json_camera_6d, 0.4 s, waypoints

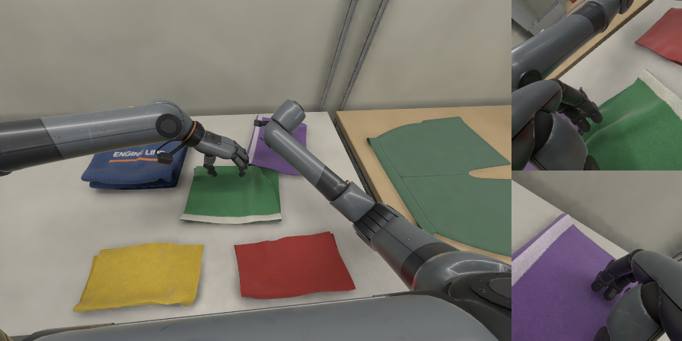R 97 -122 744, 1 58 81, 19 -80 57, 70, tips 17 3 124, 27 90 125, 6 90 125, -16 90 121. L -81 4 556, 6 61 79, -100 10 1, 62, tips 17 -8 124, 27 -86 125, 6 -86 125, -16 -86 121. Base. Head -5 52. Camera 1366, 0 -61 -79
{"right": {"position": [0.097, -0.122, 0.744], "rotation": [-0.981, -0.154, 0.120, 0.195, -0.799, 0.568], "gripper": 0.070, "thumb": [0.017, 0.003, 0.124], "index": [0.027, 0.090, 0.125], "middle": [0.006, 0.090, 0.125], "ring": [-0.016, 0.090, 0.121]}, "left": {"position": [-0.081, 0.004, 0.556], "rotation": [0.074, 0.783, -0.617, -0.995, 0.098, 0.005], "gripper": 0.062, "thumb": [0.017, -0.008, 0.124], "index": [0.027, -0.086, 0.125], "middle": [0.006, -0.086, 0.125], "ring": [-0.016, -0.086, 0.121]}, "base": [0.000, 0.000, 0.000], "head": [-0.086, 0.908]}

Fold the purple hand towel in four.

{"right": {"position": [0.096, -0.120, 0.748], "rotation": [-0.981, -0.154, 0.120, 0.195, -0.800, 0.568], "gripper": 0.070, "thumb": [0.017, 0.003, 0.124], "index": [0.027, 0.090, 0.125], "middle": [0.006, 0.090, 0.125], "ring": [-0.016, 0.090, 0.121]}, "left": {"position": [-0.081, 0.004, 0.556], "rotation": [0.088, 0.780, -0.619, -0.993, 0.114, 0.002], "gripper": 0.062, "thumb": [0.017, -0.007, 0.124], "index": [0.027, -0.086, 0.125], "middle": [0.006, -0.086, 0.125], "ring": [-0.016, -0.086, 0.121]}, "base": [0.000, 0.000, 0.000], "head": [-0.086, 0.908]}
